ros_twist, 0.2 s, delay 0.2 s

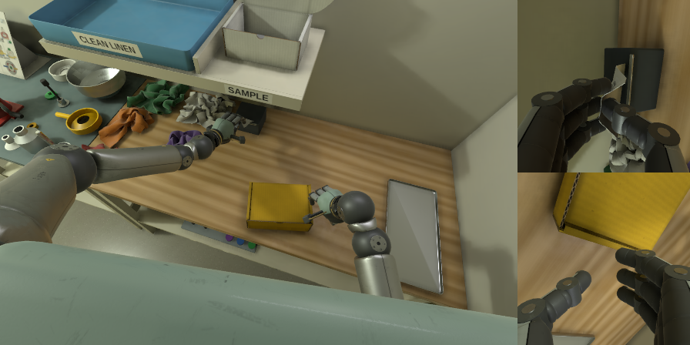R 446 -145 135, 40 11 -91, 73 56 39, 25, tips 0 -22 145, 23 21 146, 0 21 146, -23 21 147. L 747 184 149, 87 -31 -37, -35 12 -93, 0, tips 0 6 143, 23 -2 144, 0 -6 147, -23 -1 144. Base. Head 8 59. Camera 122 11 837, 51 8 -86, 15 -99 0

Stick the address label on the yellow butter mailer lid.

right_twist: {linear: {x: 0.000, y: 0.000, z: 0.000}, angular: {x: 0.00, y: 0.00, z: 0.00}}
right_gripper: {position: 0.026}
right_thumb: {thumb_x: 0.000, thumb_y: 0.000, thumb_z: 0.000}
right_index: {index_x: 0.000, index_y: 0.000, index_z: 0.000}
right_middle: {middle_x: 0.000, middle_y: 0.000, middle_z: 0.000}
right_ring: {ring_x: 0.000, ring_y: 0.000, ring_z: 0.000}
left_twist: {linear: {x: -0.019, y: 0.001, z: 0.020}, angular: {x: 0.00, y: 0.00, z: 0.00}}
left_gripper: {position: 0.000}
left_thumb: {thumb_x: 0.000, thumb_y: 0.000, thumb_z: 0.000}
left_index: {index_x: 0.000, index_y: 0.000, index_z: 0.000}
left_middle: {middle_x: 0.000, middle_y: 0.000, middle_z: 0.000}
left_ring: {ring_x: 0.000, ring_y: 0.000, ring_z: 0.000}
cmd_vel: {linear: {x: 0.000, y: 0.000}, angular: {z: 0.00}}
head: {pan: 0.00, tilt: 0.00}
